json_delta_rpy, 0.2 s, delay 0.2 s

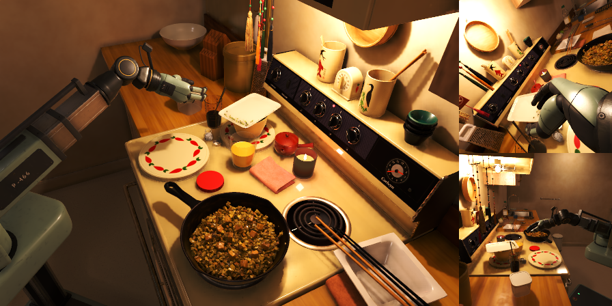R 356 633 1146, 22 88 -42, 91 -34 -22, 39, tips 15 20 124, 23 74 125, 6 74 125, -10 40 67. Camera 782 -243 1676, -26 72 -64, 94 34 0

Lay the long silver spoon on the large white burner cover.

{"arm": {"position": {"x": 7.7, "y": 22.3, "z": -14.1}, "rotation": {"roll": 4.9, "pitch": 0.3, "yaw": -1.8}}}
